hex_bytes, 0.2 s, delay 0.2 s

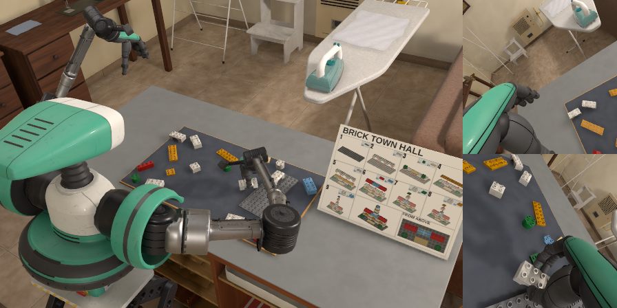R -28 1083 1145, 0 100 0, -15 0 99, 26, tips 16 26 124, 23 67 125, 6 67 125, -10 41 57, -22 41 52. L -376 702 1344, 0 100 0, -48 0 -88, 96, tips 15 12 123, 21 -106 124, 4 -106 125, -13 -107 122, -28 -104 102. Base. Camera 1148, -5 64 77, 100 8 0

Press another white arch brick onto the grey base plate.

7477717F48078004FEE158008008008008008008008008008008008007FA8107F1800800800800800800000800800800800800800800800800800800800800800800800800800
